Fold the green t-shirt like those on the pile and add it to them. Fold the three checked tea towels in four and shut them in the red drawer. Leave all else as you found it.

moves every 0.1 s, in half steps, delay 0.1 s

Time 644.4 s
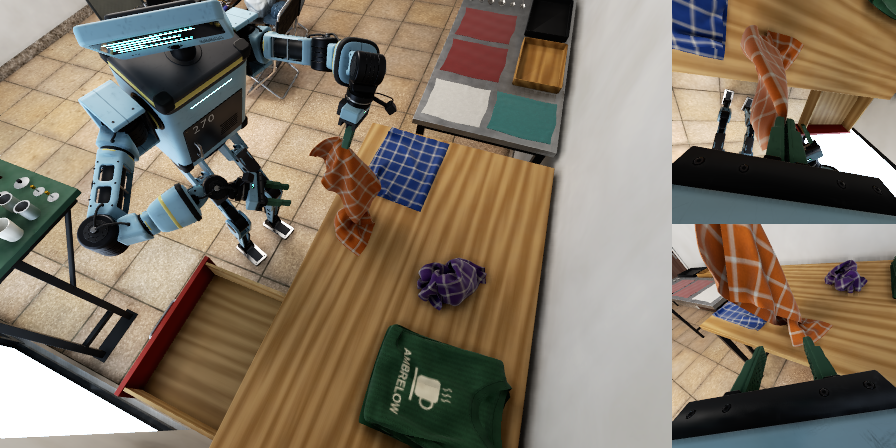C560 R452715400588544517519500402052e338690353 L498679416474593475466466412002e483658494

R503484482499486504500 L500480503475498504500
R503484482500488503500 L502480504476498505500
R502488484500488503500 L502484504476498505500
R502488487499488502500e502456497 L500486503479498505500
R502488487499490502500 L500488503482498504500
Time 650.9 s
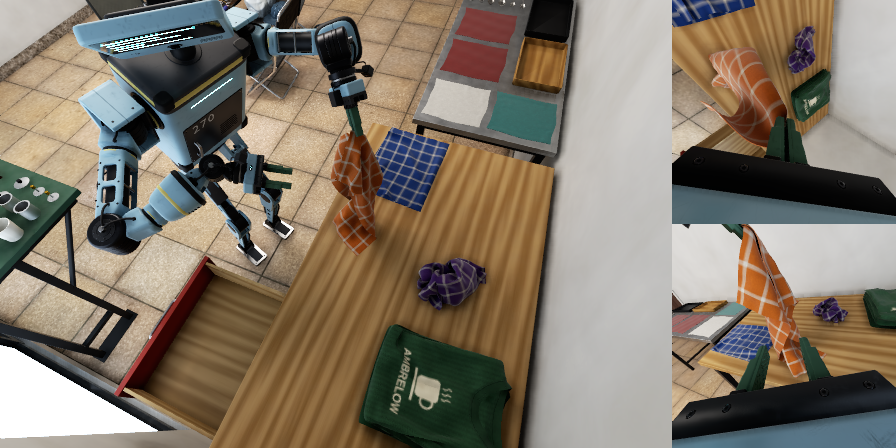C560 R458695402596528502502499400043e344690354 L507665412528578445545438436002e490659510

R509490511499510494497e527514507 L509494494500474500500
R507490510499510494497 L507496493500474500500
R507490510501508496500 L507496493500476500500
R507492510501508496500 L507498493500478500500
R509492509501508496500 L506498495500480500500
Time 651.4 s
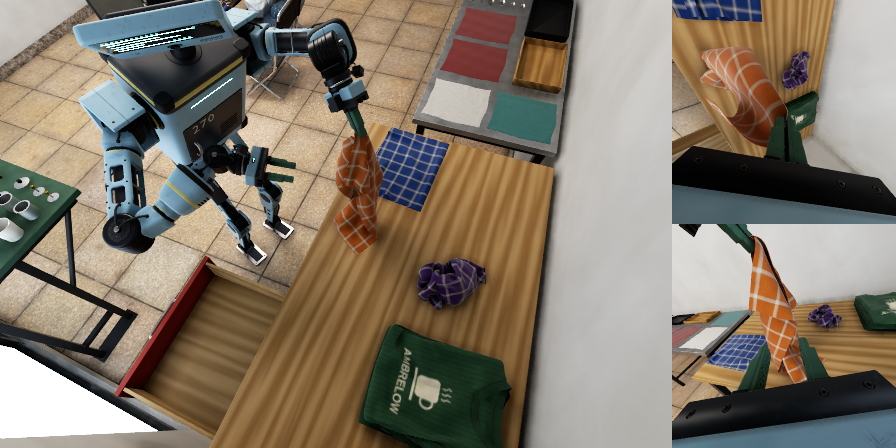C560 R460692405597523493493500400040e352693356 L509664410540578453560438449002e488656505

R506494509501506496500 L505498496500482500500
R505494506500504497500 L504498495500484500500
R502496504
hold
hold
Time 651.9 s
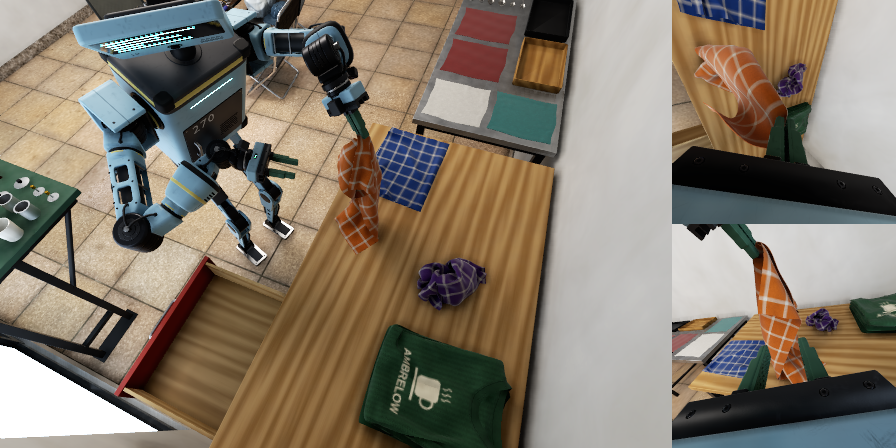C560 R461691406597521489489500401040e356695357 L510663409546578459566438457002e486654501

hold
hold
hold
hold
hold
hold
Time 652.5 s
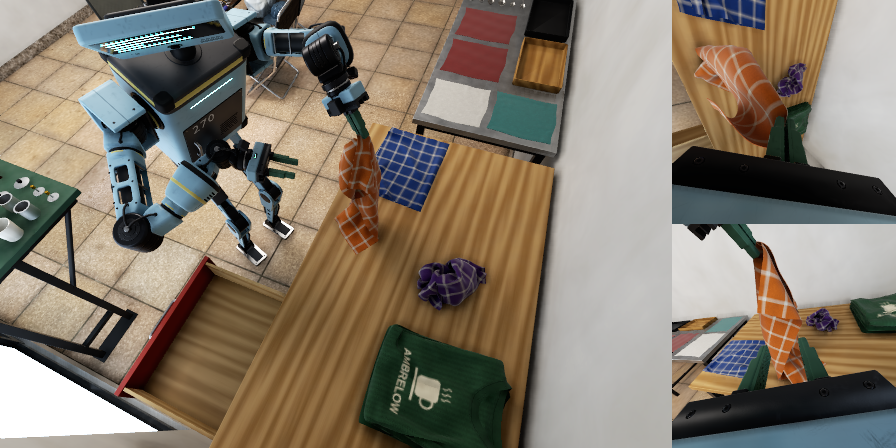C560 R461691407597521489489500401040e356695357 L510663409546578459566438457002e486654501

hold
hold
hold
hold
hold
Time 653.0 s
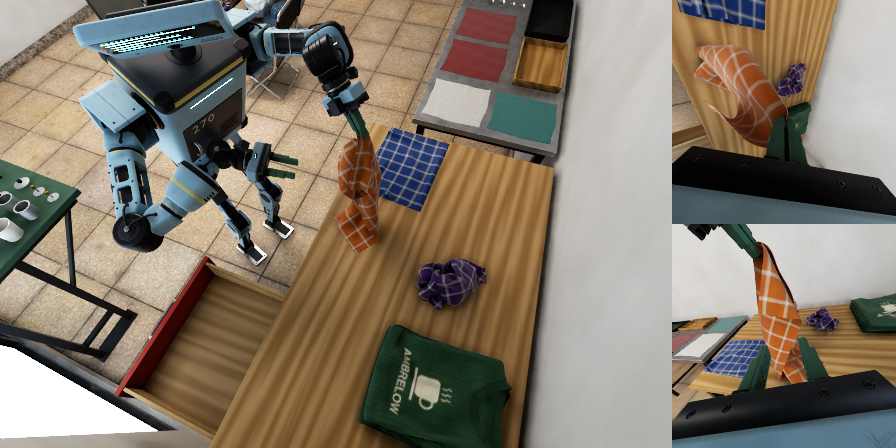C560 R461691407597521489489500401040e356695357 L510663409546578459566438457002e486654501

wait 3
R500500503500502500500 L499500502501498506500
R499500504 L495502504502496511500
R498502506500504500500 L492504504504496515500
R497502508 L491506506504496518500
R499502509500504503500 L488506506502494521500
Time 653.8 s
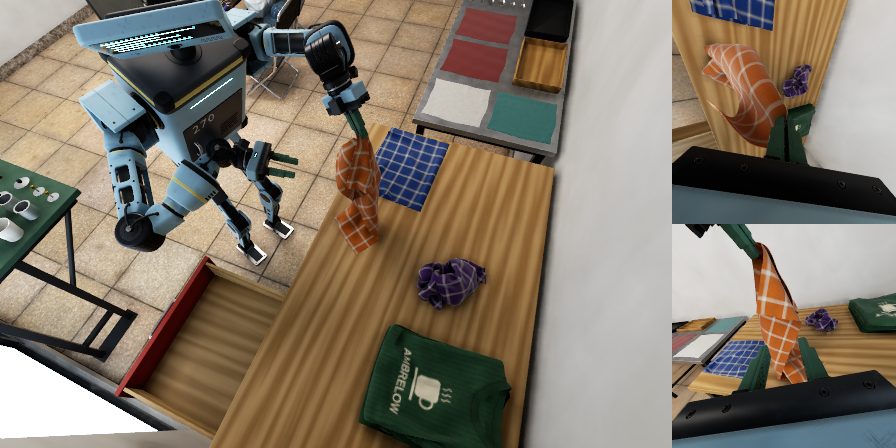C560 R461691407597521488487500401040e358696358 L510664409541582461571444457002e485653499

R499502509500504503500 L488506506504494522500
R497502510502504501500 L488506506504494522500e495490494
R496502509502504501500 L488506506504494522500e495492496
R496502509499504502500 L489504509504494522500
R499502509499504502500 L488504506504494522500
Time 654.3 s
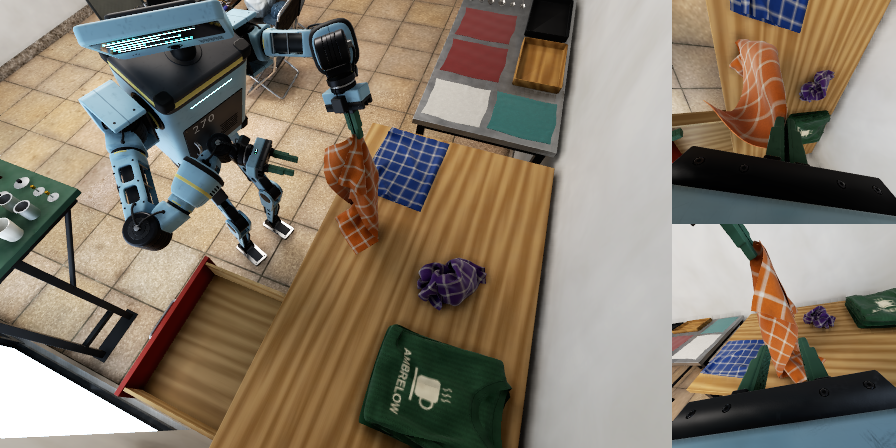C560 R460692410596523484484501401040e361697360 L506666411526590466583461460002e484652497

R499502509 L488506506504494522500
R497502508502504501500 L489506505503496520500
R498502506 L492504504503496517500
R501500506499502502500 L492502504502496514500
R500500503
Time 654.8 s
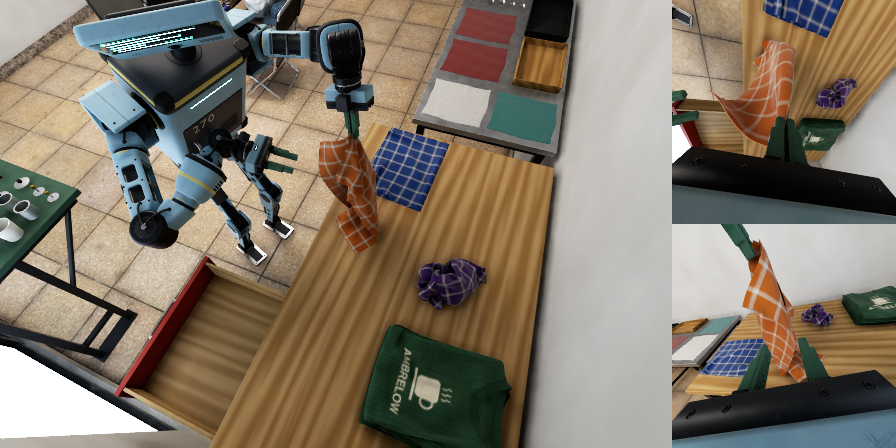C560 R460692412595524481481501402040e365698361 L504667413509595469591479463002e482652495

hold
hold
hold
L500500500
hold
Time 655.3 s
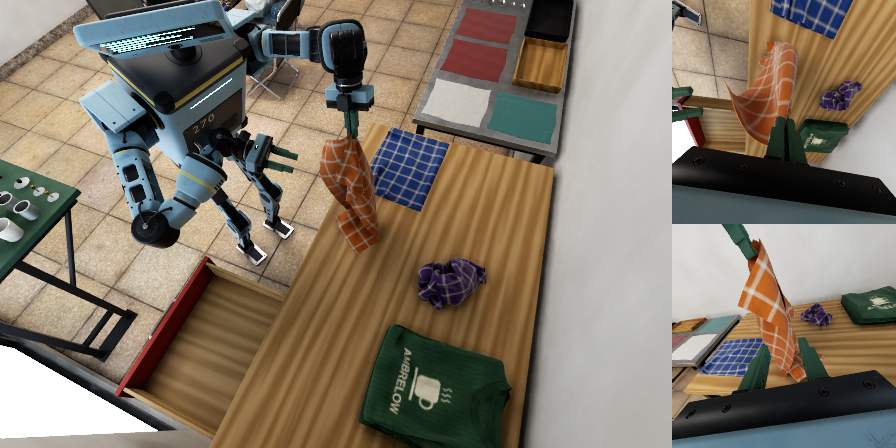C560 R460692413595524481480500402040e366698362 L503667413506595470592482464002e482652495

hold
hold
hold
hold
hold
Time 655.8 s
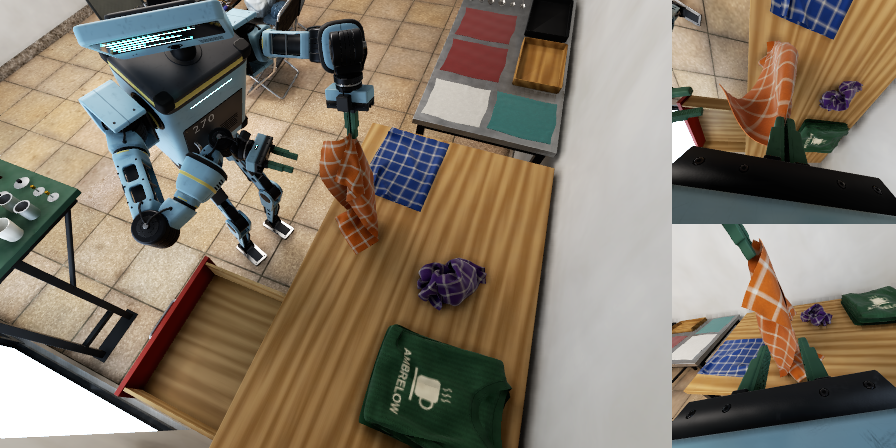C560 R460692413595524481480500402040e366698362 L503667413506595470592482464002e482652495

hold
hold
hold
hold
hold
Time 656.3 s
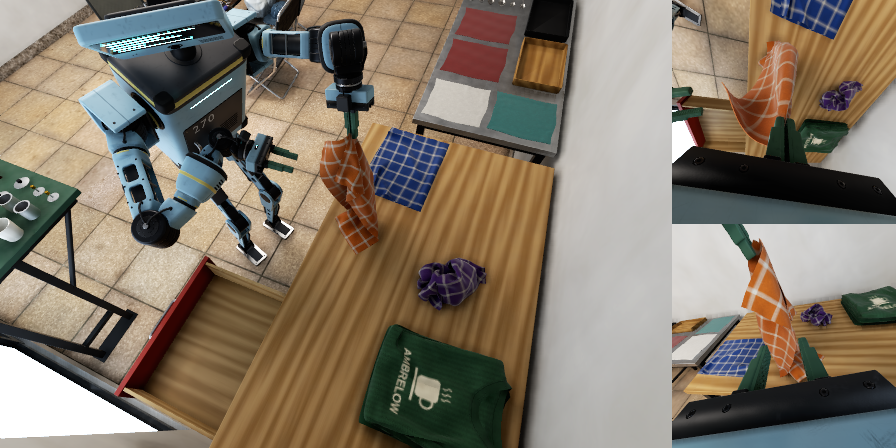C560 R460692413595524481480500402040e366698362 L503667413506595470592482464002e482652495

hold
hold
hold
R499500494500498500500 L497500508506512499500
R497498490502494501500 L492498514512524497500
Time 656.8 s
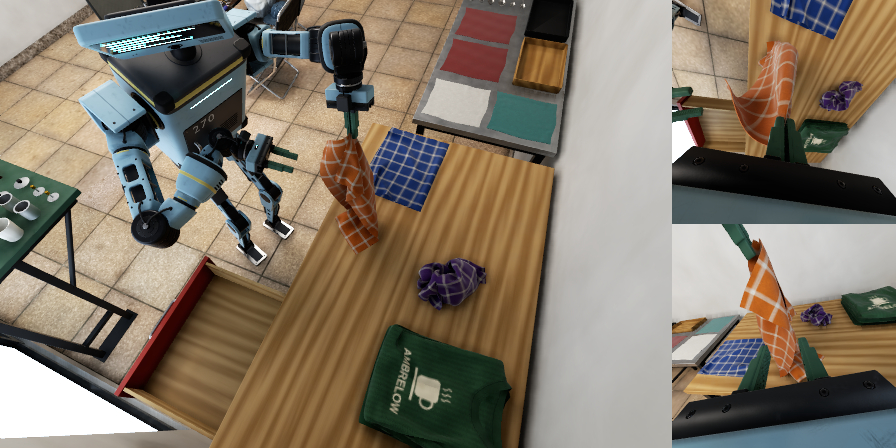C560 R460692413595524481480500402040e366698362 L503667413506595470591482463002e482652495

R497498488500492503500e476482485 L491498516514528495500
R498496486499492502500 L491498516515528493500
R498496486500492503500 L492498519515528493500e495482504
R498496486499492504500 L492498519514528495500e496476505
R499496484499490504500 L494496518514528495500e496478502
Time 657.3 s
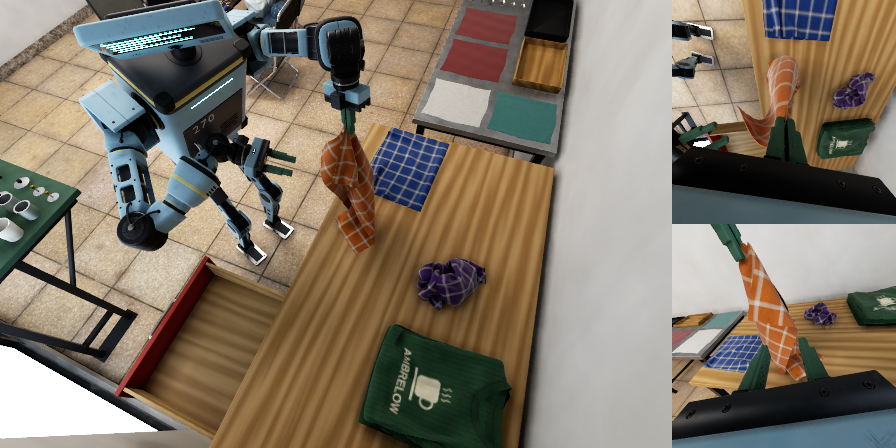C560 R459691409596527488487500401040e359694358 L500667418505598482577484438002e481649494

R497494483500490503500 L493496517514528495500e495478504
R497494483500488503500e478488496 L491498516514528495500e494476505
R497494483499488504500e471482486 L493498517514530495500e494476505
R496494482499488504500e471474486 L494500518514530495500e494478505
R496488482500488503500 L494494515512532494500e493474507
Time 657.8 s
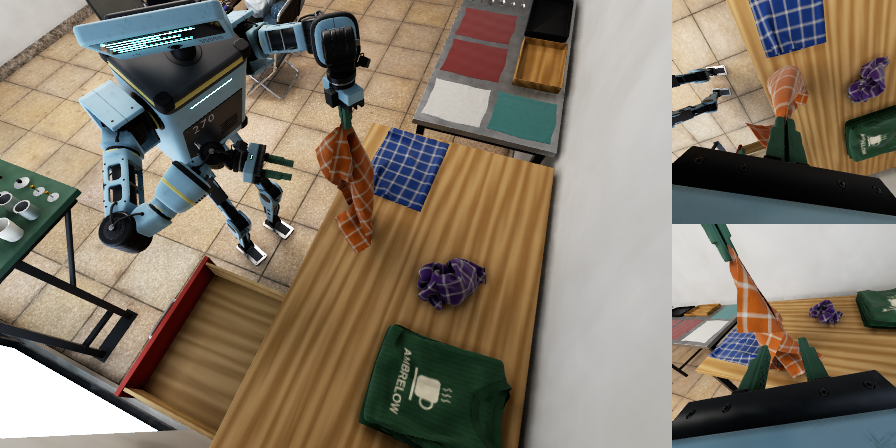C560 R458689404595530497498499400040e352690355 L499666423506600493556491418002e479643495

R497494483501488506500 L496500509511548495500e491476509
R498490482499488504500 L498498503508564496500e495486504
R498492482499486504500 L502500501505572496500
R497490483499486504500 L501500498505574496500
R497488483499486504500 L500498500507576497500e498500499
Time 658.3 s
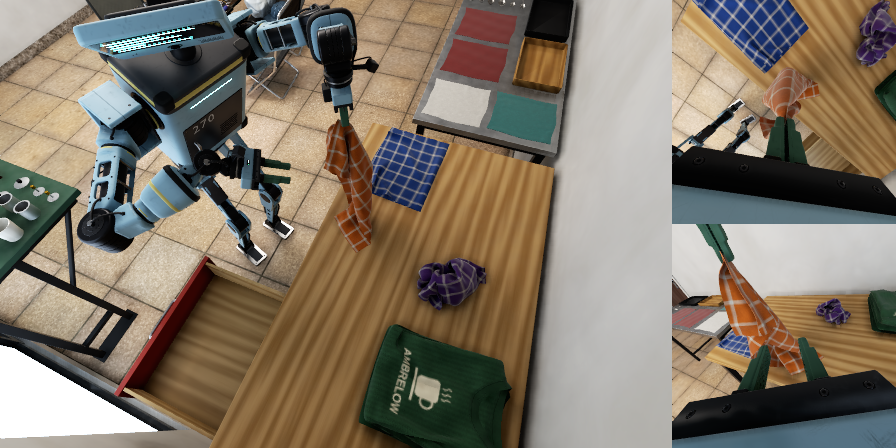C560 R458687399594534509510499401040e344682352 L498666424508600497504496400002e478639496

R496490485501486506500 L498500499507576497500
R496490485501486506500 L500500500505574496500
R497490483499488504497 L500502500505572496500e499492504
R499486484499488504500 L502500501507570497500
R501486486499486504500 L500498500506570499500
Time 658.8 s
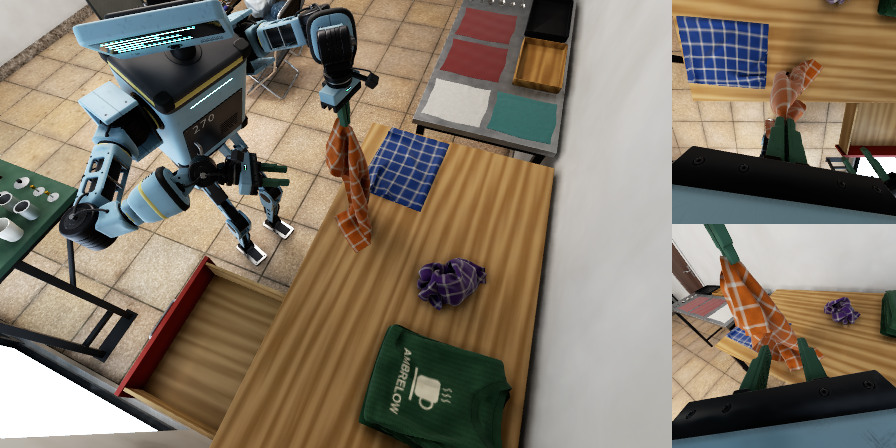C560 R457684395590538521523500403037e339675351 L498666424509600497438503421002e478639497

R503486485498486506500 L498500499504568498500
R504488484498488506500e504478501 L500500500505568496500
R508486486496488505500e507480500 L502500501505566496500
R509486487496486505500e512488501 L500500500504564498500
R512484487498486506500e520494502 L500500500504562498500
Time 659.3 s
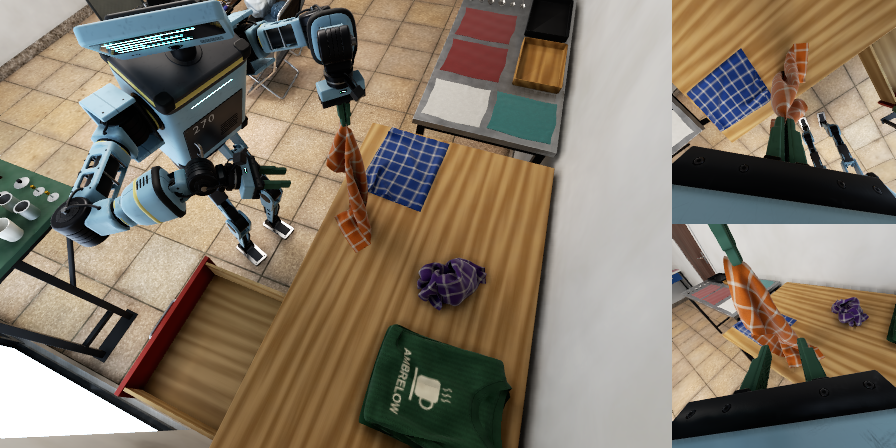C560 R458680391585542531535499406037e338669351 L498666424508600497404507474002e478639496

R515486486499488504500e519498501 L500500500505560496500
R517488487498488503500 L500500500505558496500e495486506
R517482487496488505500 L498498499504558498500
R515482489496488505500 L500496500504554498500
R517486490499490504500 L500502500504552498500
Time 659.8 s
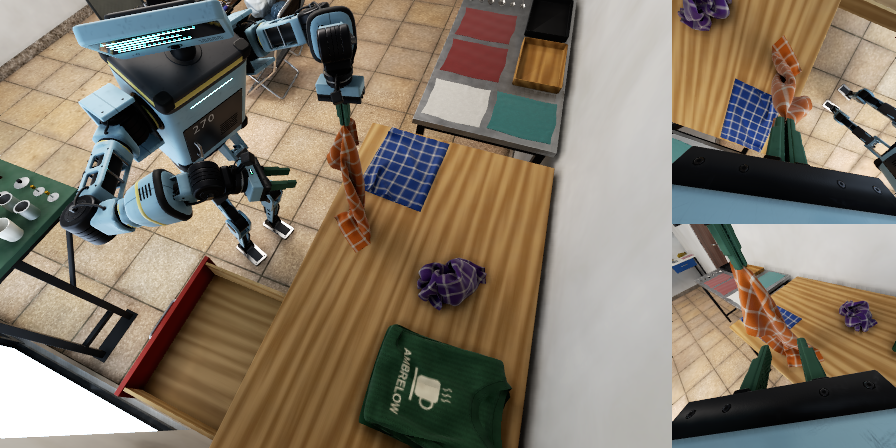C560 R462675387579547540546499411037e345667352 L498666424508600496405509531002e478638497

R518488488499490504500 L500500500504550498500e499496502
R518486488498490503500 L500500500504546498500
R517486490498492503500 L500498500504544498500
R516486492498492503500 L500502500504542498500
R517486493498492503500 L500500500504542498500
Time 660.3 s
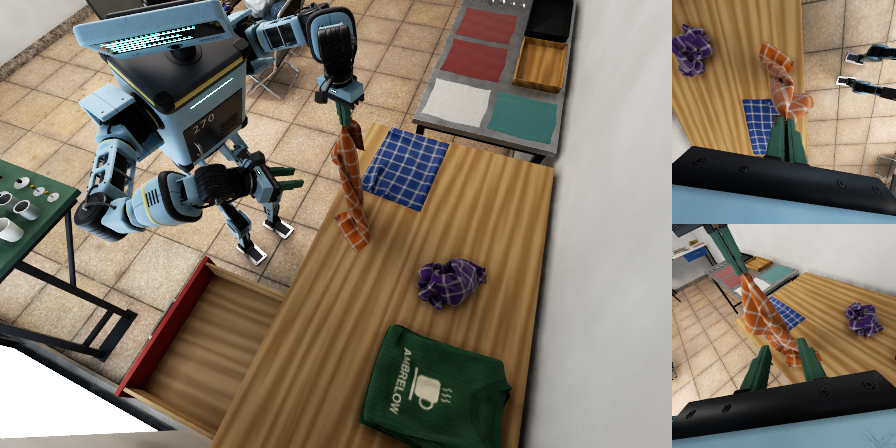C560 R467671384573550547554499416037e353667353 L498666424508600497429508569002e478638497

R516488492498494503500 L500500500503538500500
R514490495498494503500 L500500500501534498500
R511490495499494502500 L500500500501530498500
L500500500501518498500
R503498500
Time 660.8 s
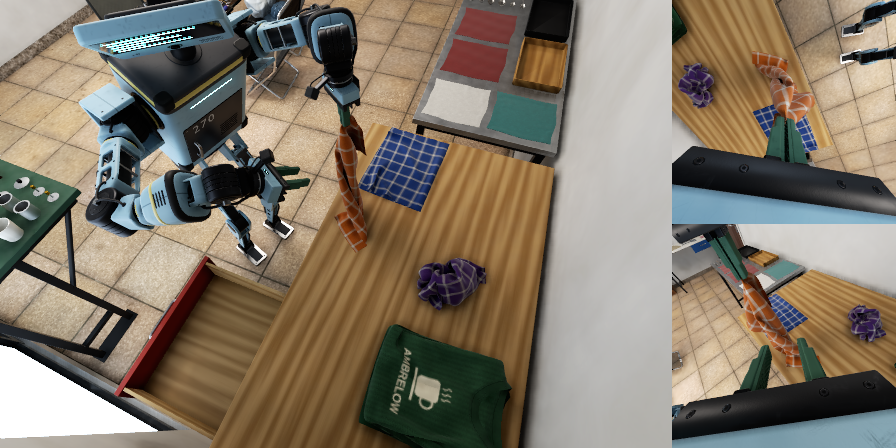C560 R471668383568553550559500420037e360665355 L498666424508600496455507589002e478639497

R500500500
hold
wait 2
R501500498
hold
hold
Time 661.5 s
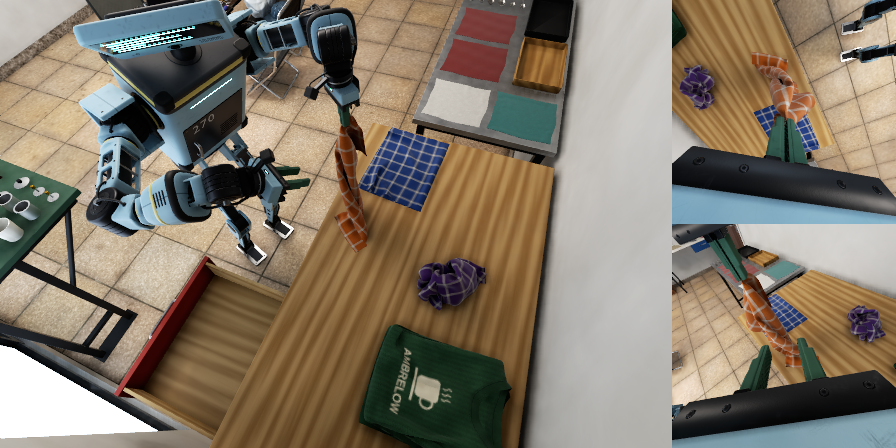C560 R471668383569553550559499419037e361665355 L498666424508600496455507589002e478639497

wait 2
R499502502500502500500 L504486498498496499500
R495502504501504498500 L506474495496492495500
R491500506502506497500 L506466495494490491500
R490502507502508497500 L509462494493488490500
R490502507502510497500 L512460494493484490500e482472497
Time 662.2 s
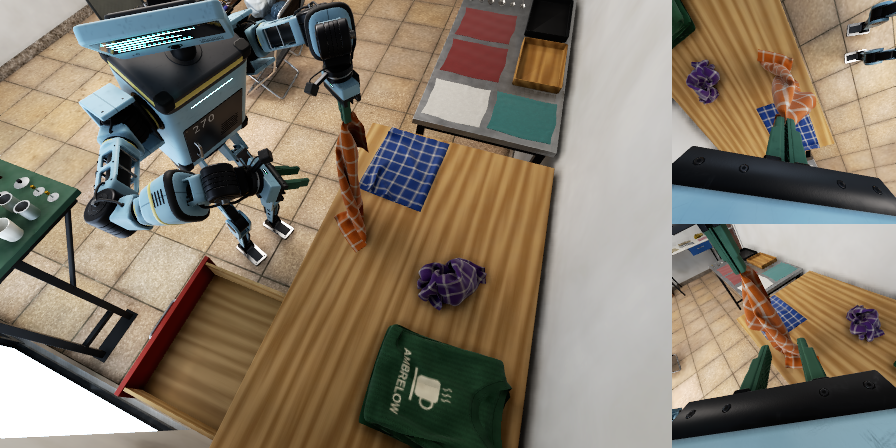C560 R470669383571552549557500418037e358666355 L499661423512599495451511587002e477637496

R490502507502510494500 L511460491493484490500
R487502508502510494500 L511460491492484487500
R486502509504510495500e472494495 L513462492492482487500
R486502509504510495500 L513466492491482486500
R486502509502510494500 L513470492489482485500
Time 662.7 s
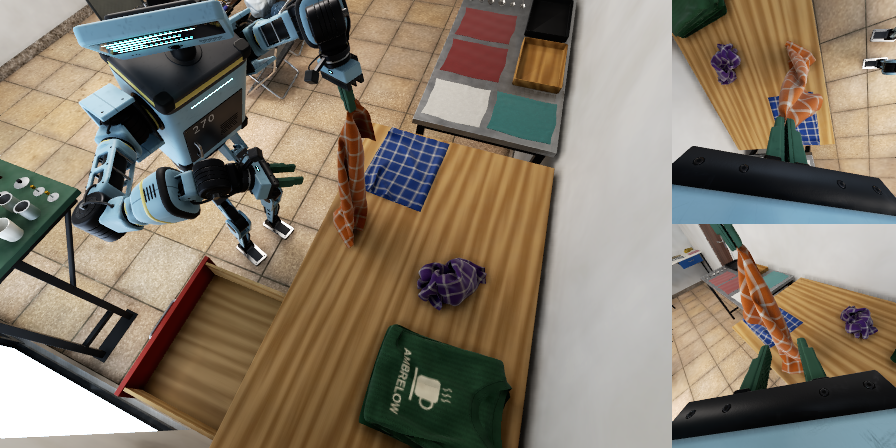C560 R467669386577547542548499413037e351666353 L503650421524597490440523577002e472630494

R487506511502512494500 L515474493490482483500
R487502508504512495500 L513472492488484482500
R486502509504512495500 L513474492488484482500
R486502509502512494500 L513476492487484483500
R486502509502510494500 L513476492489486485500
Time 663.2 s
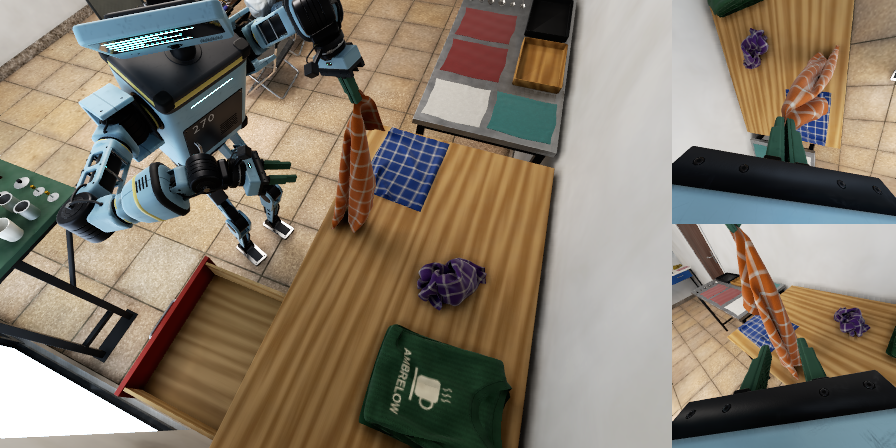C560 R463670388584542534538499408037e344665352 L506642419541590486433540563002e470627495

R487500508504510495500 L512480494490486483500
R489502509502510497500 L509484494490486483500
R487504508501510496500 L511486495491486486500
R490502507501508496500e486494499 L510488497492488487500
R490502507502506497500 L508492496492488487500
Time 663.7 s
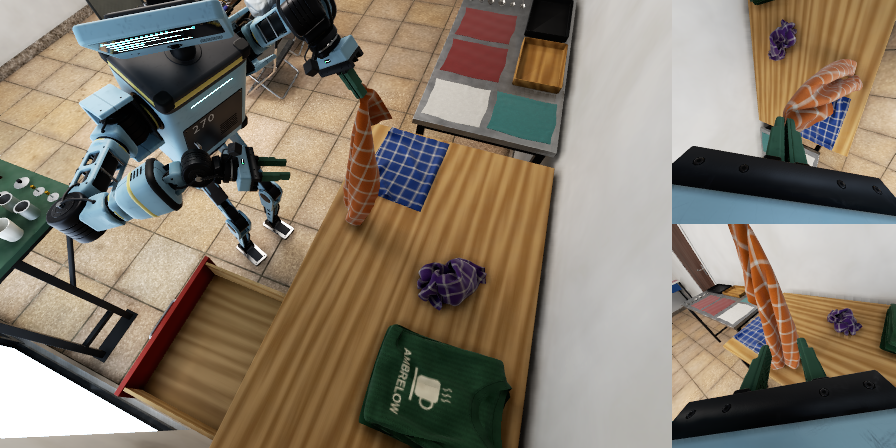C560 R459671391589537526529499404037e339664351 L509637417556581484433556549002e469625496

R491500506502506497500 L508494496493490490500
R492500504502506497500 L505496496494492491500
hold
R499500502
hold
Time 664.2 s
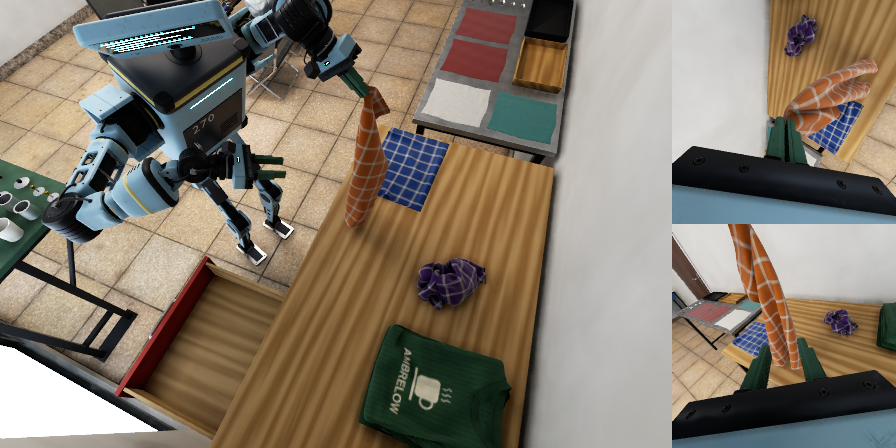C560 R457671392591534522524500403037e336664351 L511636416565575484435565540002e469624496

hold
hold
hold
hold
hold
